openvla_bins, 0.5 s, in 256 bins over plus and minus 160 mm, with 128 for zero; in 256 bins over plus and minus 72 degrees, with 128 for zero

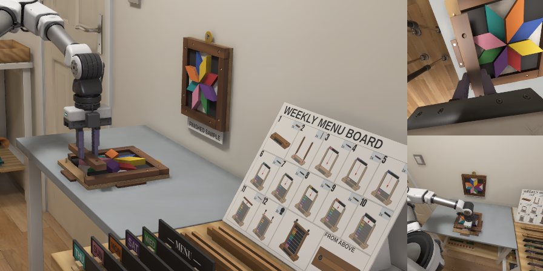R -296 44 1731, -4 96 28, 86 -11 49, 27. Base. Camera 598, 4 -96 -27

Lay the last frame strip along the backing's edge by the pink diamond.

102 136 152 128 128 128 45 128 128 128
